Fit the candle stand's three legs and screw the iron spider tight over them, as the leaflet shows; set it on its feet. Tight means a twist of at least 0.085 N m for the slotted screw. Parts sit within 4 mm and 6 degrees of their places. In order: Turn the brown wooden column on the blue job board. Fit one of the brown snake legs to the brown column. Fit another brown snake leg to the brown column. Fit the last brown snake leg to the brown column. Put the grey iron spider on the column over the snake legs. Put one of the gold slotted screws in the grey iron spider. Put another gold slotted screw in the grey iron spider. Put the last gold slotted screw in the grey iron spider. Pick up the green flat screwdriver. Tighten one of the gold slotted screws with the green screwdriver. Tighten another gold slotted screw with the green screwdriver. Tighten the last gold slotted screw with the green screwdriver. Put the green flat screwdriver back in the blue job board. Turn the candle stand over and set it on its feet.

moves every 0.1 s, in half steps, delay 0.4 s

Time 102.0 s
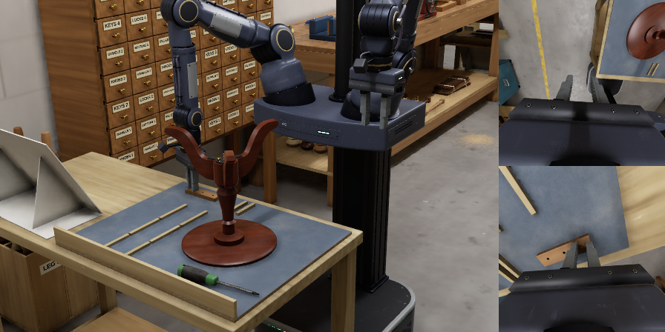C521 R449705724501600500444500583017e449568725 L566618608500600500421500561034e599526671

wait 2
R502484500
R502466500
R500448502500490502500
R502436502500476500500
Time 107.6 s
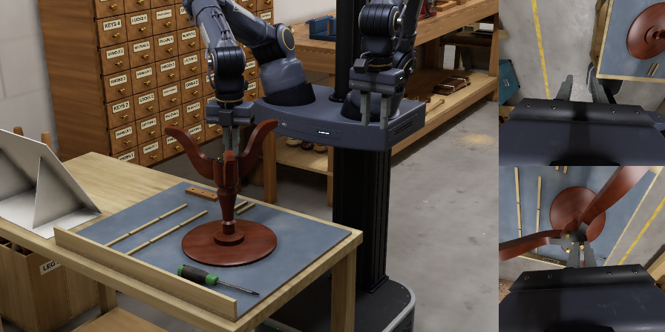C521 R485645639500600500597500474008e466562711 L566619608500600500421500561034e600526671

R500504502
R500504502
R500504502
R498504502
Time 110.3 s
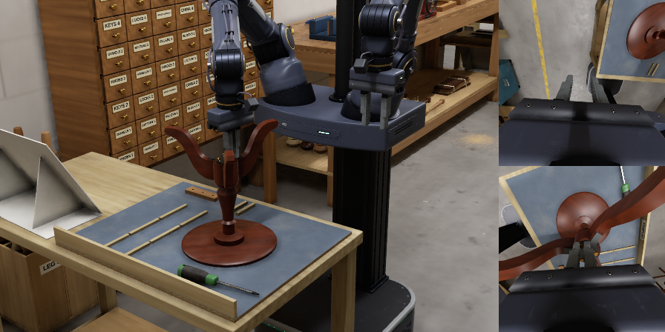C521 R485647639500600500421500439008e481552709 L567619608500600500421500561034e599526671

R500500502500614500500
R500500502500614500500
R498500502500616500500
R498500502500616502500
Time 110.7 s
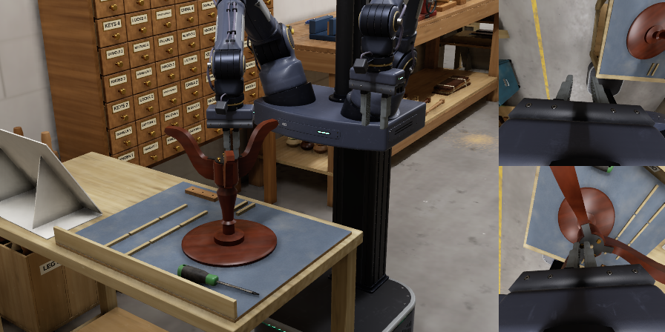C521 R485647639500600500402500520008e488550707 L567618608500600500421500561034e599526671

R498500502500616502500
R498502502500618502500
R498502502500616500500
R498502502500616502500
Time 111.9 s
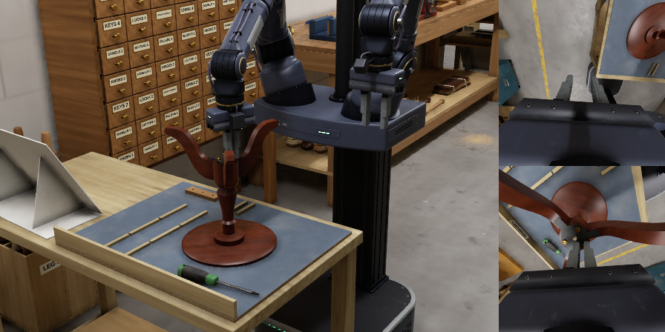C521 R485647639500600500592500540008e510550702 L567619608500600500421500561034e599526671

R500498502500500500500
hold
hold
hold
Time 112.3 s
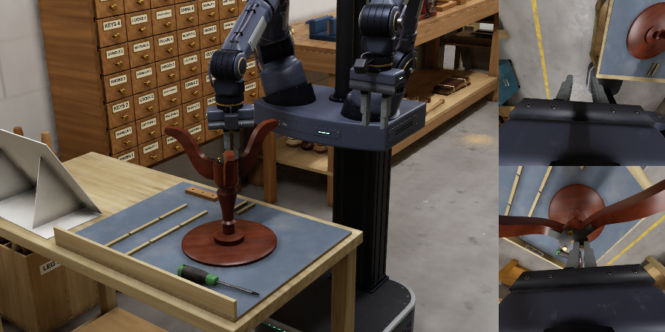C521 R485647639500600501600500509008e513551701 L567619608500600500421500561034e599526671

R500498504500500500514
R500498504500500500509
hold
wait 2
R500500502
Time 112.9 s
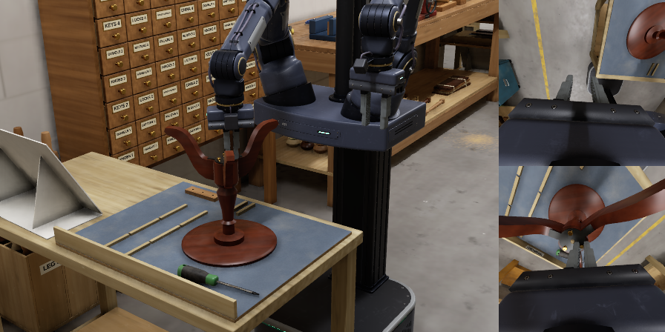C521 R485647639500600501600499509008e513551701 L567619608500600500421500561034e599526671

R500498502 L500498502500500500497
R500492502 L490504499500506502500
R498480502498498502500 L474512494498514504500
R498458502 L447528483497530506500
R500434504500500500503 L422542475495548510494
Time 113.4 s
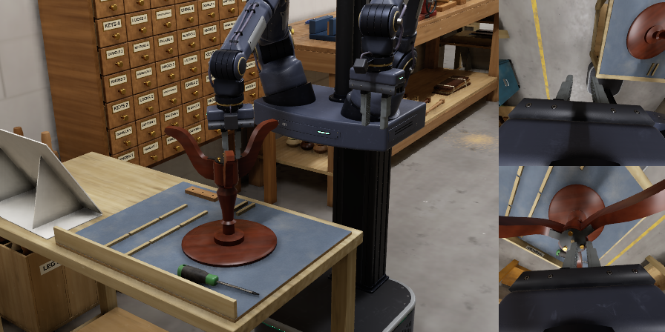C521 R485647639500600501600499509017e513551701 L567618608500600500421500561034e599526671

R499420506498494500500 L402552468493560511500
R499414510496486502506 L391558463491566513500
R500412524492464503500 L385564460489568513500
R499418536489442507503 L387562460487568513495
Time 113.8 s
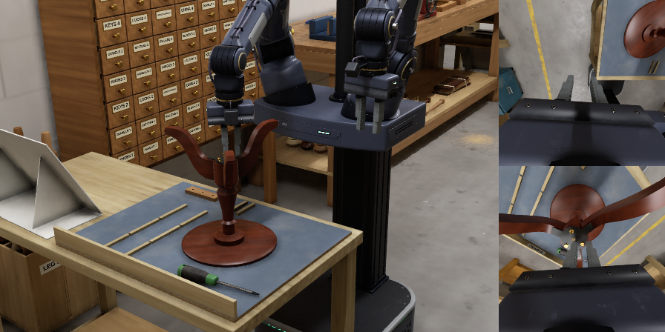C521 R485643639500600500600500510017e513549703 L561622606497600499429498570031e596528668

R498418546485422513500 L383562460483570515500
R498422552483412517503 L385560460481568514497
R497420556482406521500 L387564462481566512500
R497418556484404527503 L389566462479564510500
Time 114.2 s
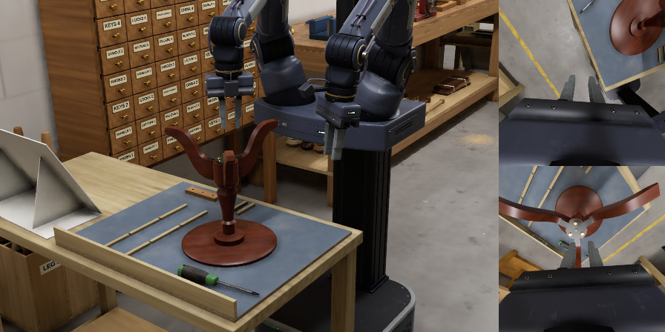C521 R484626641499600497598502522023e513540711 L539634597488599497467498595025e586537655

R497418556485404531500 L402576470481552508500
R499418556487404535503 L420586479485538509497
R497418558489406539500 L441600491492522505500
R497418556490410541503 L456606500
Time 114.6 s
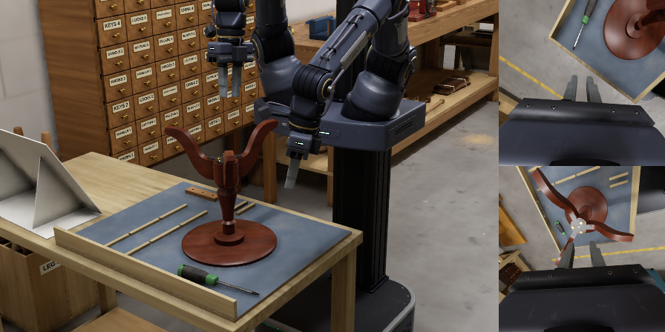C521 R484609651494598482566518573029e509526733 L515648589477597495516509598017e575552642

R499418556492412545500 L463606505
R499418556492412549503 L465598507498500502500
R500424552494420550500 L467580509
R498430548494430548503 L467568511
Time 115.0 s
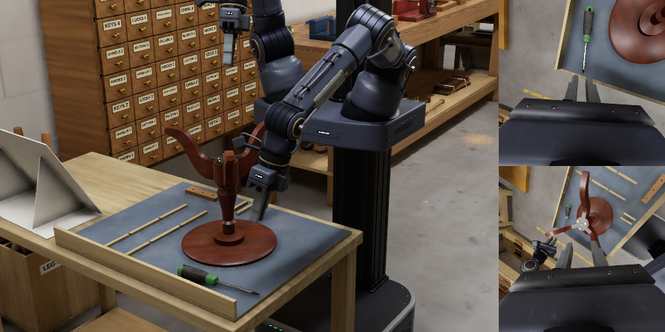C521 R483592662488593465498535594035e502520759 L498666584471595494543519588014e565571634

R501446536497446540500 L467556509
R500468524500468526500 L471546510
R501484512499484512500 L479534506
R502492504500494504500 L488520505
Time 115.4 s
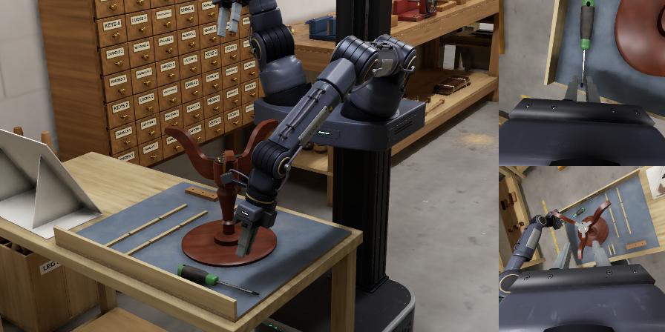C521 R483575673484585450433528569041e492522781 L490687585470595494544520587014e557588632

L494508503
L498502502
hold
R502500502
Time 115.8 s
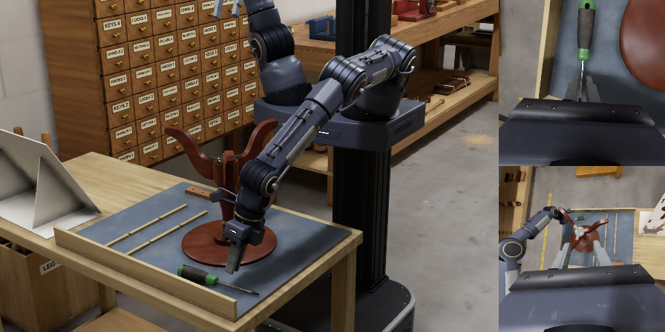C521 R482567679482580443412513546044e488525790 L484697587470595493544520587014e551599634

hold
hold
hold
hold
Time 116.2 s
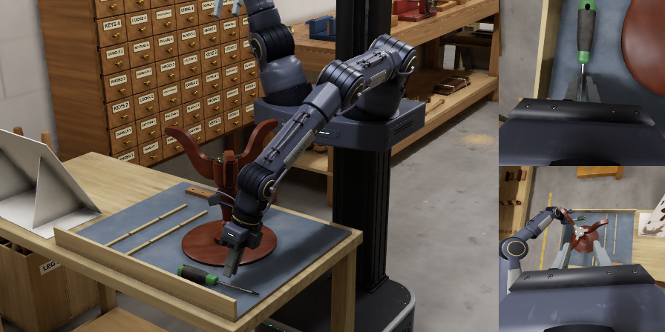C521 R482567679482580443412512546044e488525790 L483699587470595493544520587014e550600634

hold
R504498502 L502498500
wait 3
L502500502
L500504502
L498510502
L496514502
L494516499
L494516501
L496510500
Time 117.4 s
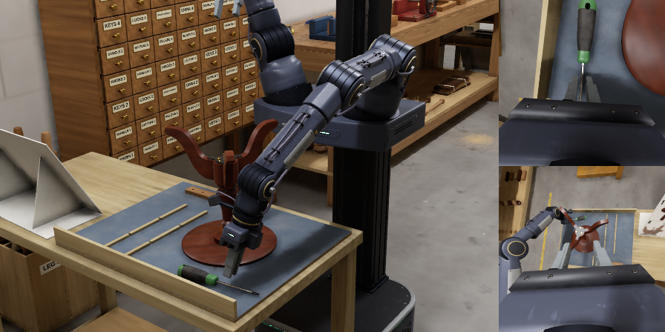C521 R483567679482580443412512546044e488525790 L483699587470595493544520587014e550601634

L498506502
hold
L502500502
hold
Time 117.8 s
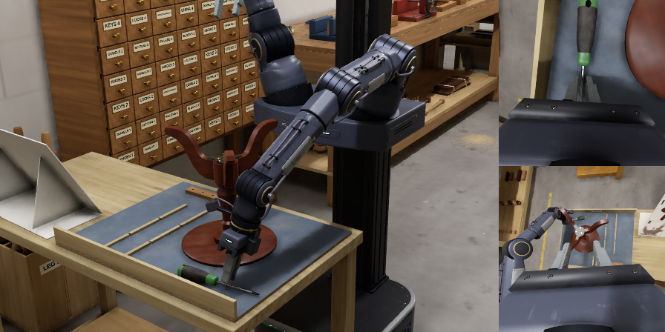C521 R483567679482580443412512546044e488525790 L481703586470595493544520587014e549605635

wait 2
L500500502
L500502502
L500504502
L500504500
L498506500
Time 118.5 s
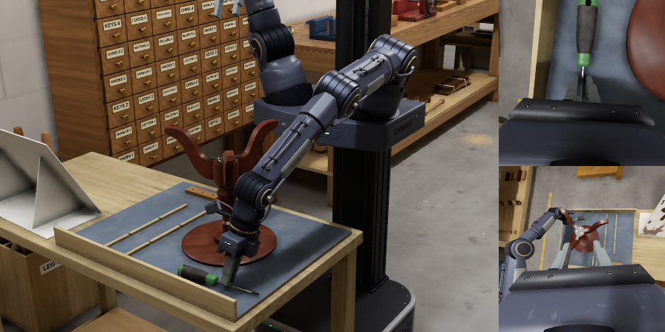C521 R483567679482580443412512546044e488525790 L481704586470595493544520587014e548607635

L498506500
L498504502
L500504502
hold
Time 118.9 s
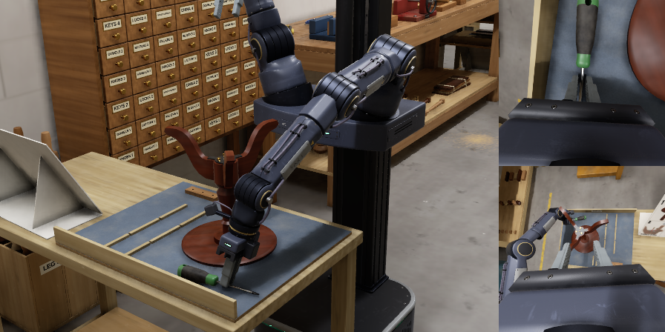C521 R483567679482580443412512546044e488525790 L481705586470595493544520587014e548608636

L502498502
hold
hold
hold
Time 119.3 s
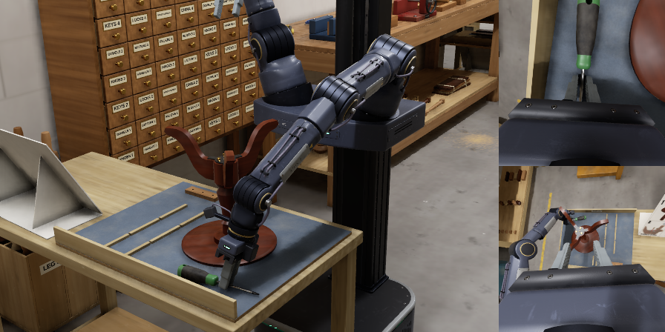C521 R483567679482580443412512546044e488525790 L480706586470595493544520587014e547610636

hold
hold
L502498500500500500486
hold
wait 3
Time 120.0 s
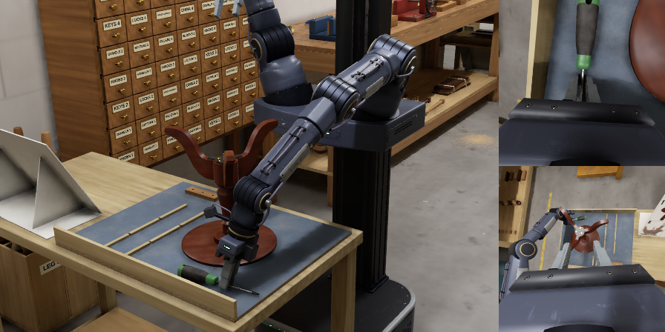C521 R483567679482580443412512546044e488525790 L480706586470595493544520587014e547610636

hold
hold
L504488502
L510474503
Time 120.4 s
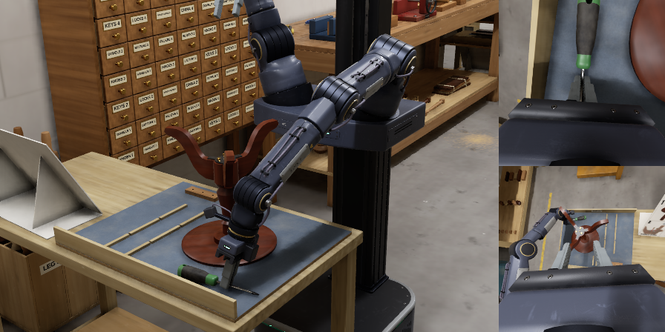C521 R483567679482580443412512546044e488525790 L480706586470595493544520587005e547610636

R504498500 L518454504498498500500
L526442500
R504500498 L545436486500500500500
R504502498 L565438471
R506502497 L578438461
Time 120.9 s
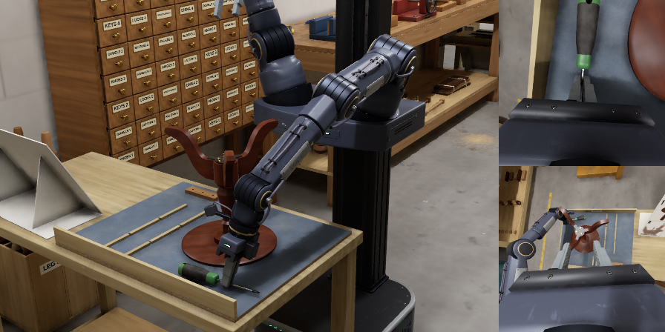C521 R483567678482580443412512546044e488525790 L481704586470595493544520587005e548607635

R508500497 L582434457
R508500497 L576424462
R506500497 L563414473
R506502495 L556400477
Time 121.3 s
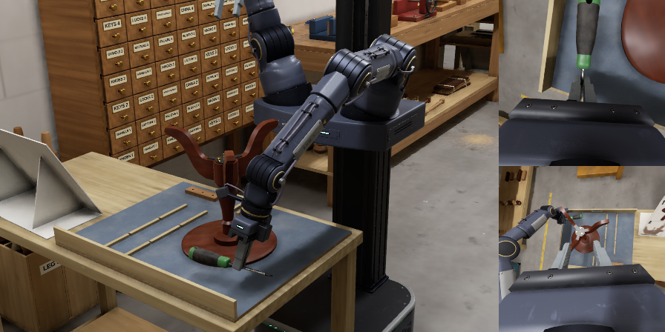C521 R483567678482580443412512546044e489525789 L490692583470595492544521588005e556592632

R508502495 L552392478
R508502495 L546384482
R509502493 L535382489
R509502493 L519376494
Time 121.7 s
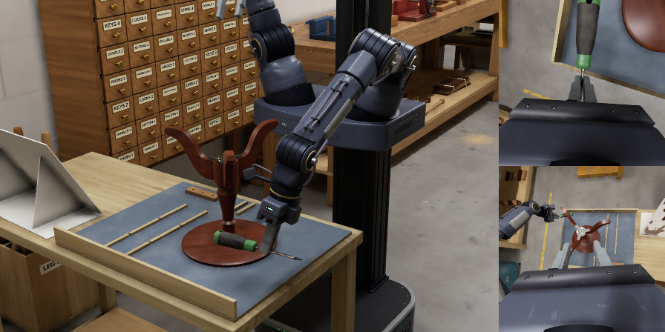C521 R484567677482580443412512546044e489525788 L505676575470595492544521588005e569580629

R511502493 L506374501
R511502493 L492380519503504508500
R511502493 L482396545508510521500
R511502493 L467422577513518537500
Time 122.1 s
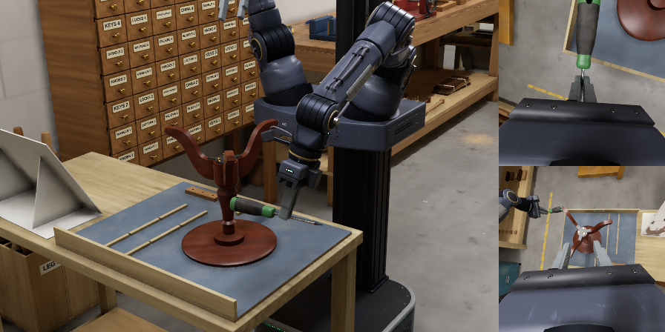C521 R486568675482580443412512546044e490524786 L515653571470595492543521588005e578566632

R511502491 L453438606516524552500
R511502493 L443450626515528561500
R508502495 L440452635516528568500
R506502495 L442452640516526572500
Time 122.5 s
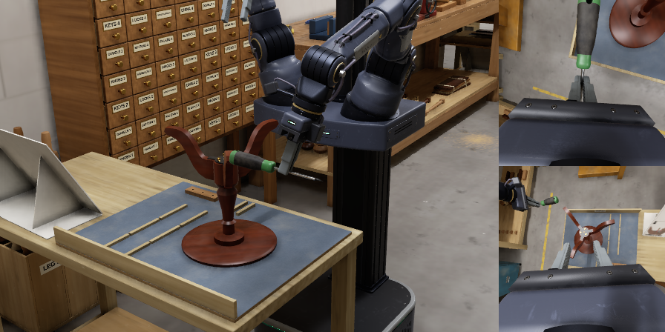C521 R488569673482580443412512546044e491523784 L514629575464593496545522587005e583555638

R506502495 L444450640514526573500
R506502497 L446450640512524575500
R504500496 L448448636512520575500
R504500498 L453448626512516571500
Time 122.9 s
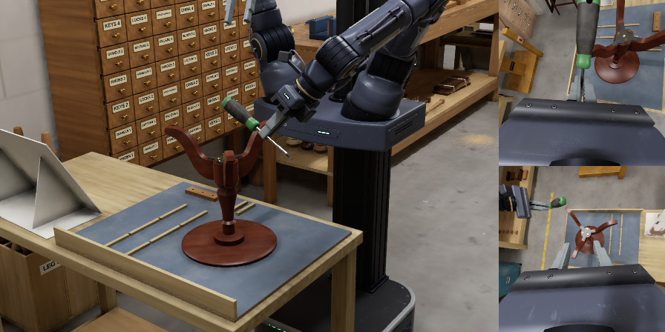C521 R490569671482580443412512546044e492522782 L503617600430570515550533580005e600552640

R504500498 L460452613510514565500
L473462586508510551500
R502500500 L486476551503504530500
L494488528503502516500
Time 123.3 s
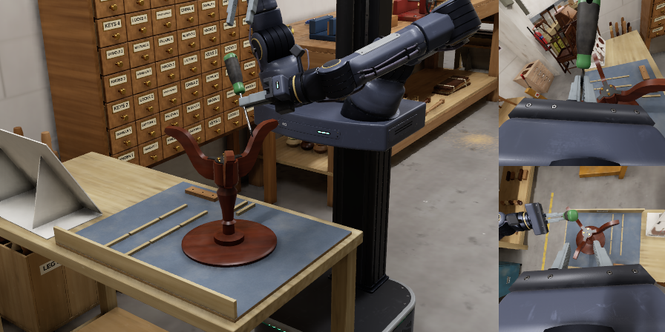C521 R491570669482580443412512546044e493522780 L491607629409524533541551576005e615569632

L497496514
L499498506
hold
hold
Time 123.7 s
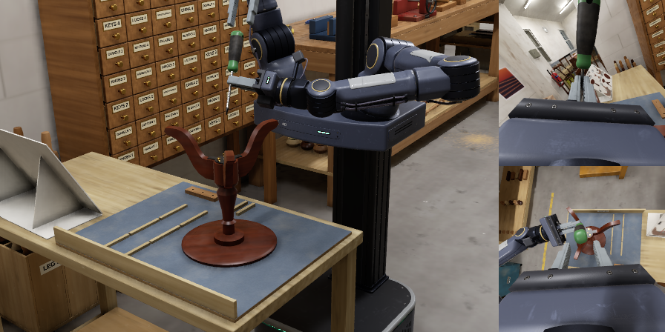C521 R492570668482580443412512546044e493522780 L484599646409489540526560576005e615598625

hold
hold
R502498502
hold
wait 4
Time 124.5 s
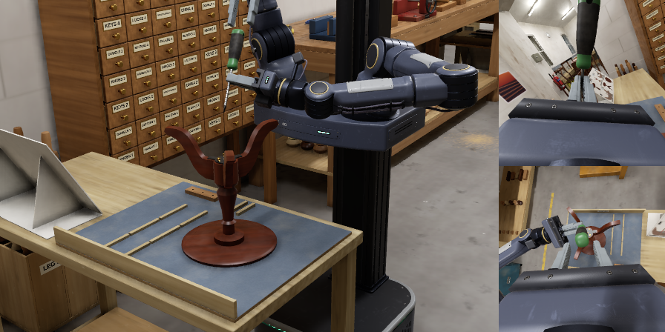C521 R492570668482580443412512546044e493522780 L484599648410486540525560576005e615601625

R500500504
hold
R498498504
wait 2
R502508496500502502500
R501516490500504504500
R499522486
R495524486
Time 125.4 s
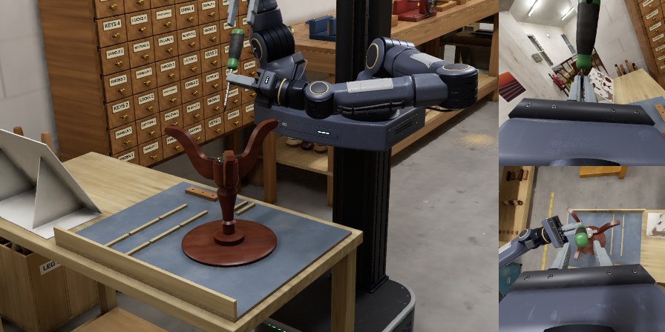C521 R491570668482580443412512546044e493522780 L484599648410486540525560576005e615601625

R492532481
R490536477
R490538475
R492534477
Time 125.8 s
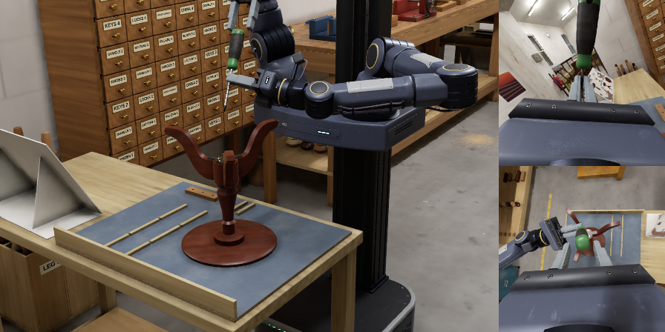C521 R491574666479580444413511547044e495521777 L484599648410486540525560576005e615601625

R495524486
R497514492
R498506498
hold
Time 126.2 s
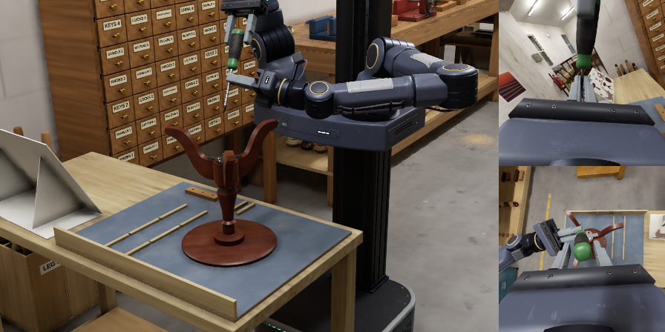C521 R489582660479580444413511547044e497520771 L484599648410486540525560576005e615601625

hold
R502498504500500500460
R502498504500500500460
R500498502500500500460
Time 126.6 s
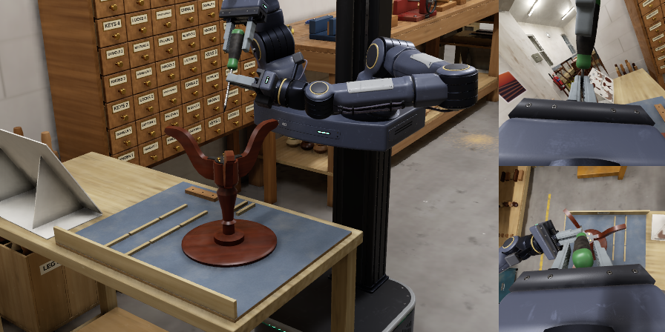C521 R488585658479580444413511547044e498520768 L484599648410486540525560576005e615601625

hold
hold
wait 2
R502500504500500500466
L500498504
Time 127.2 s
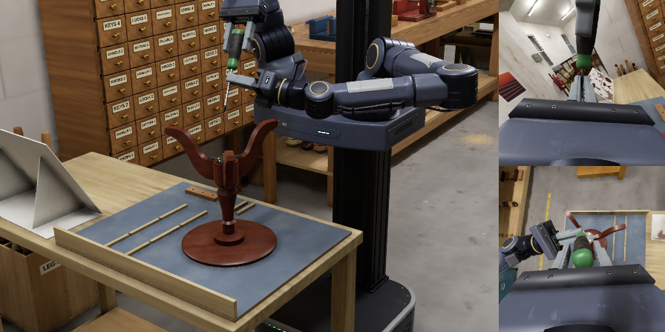C521 R488585658479580444413511547044e498520768 L484599648410486540525560576005e615601625

hold
L500498504500500500515
hold
hold
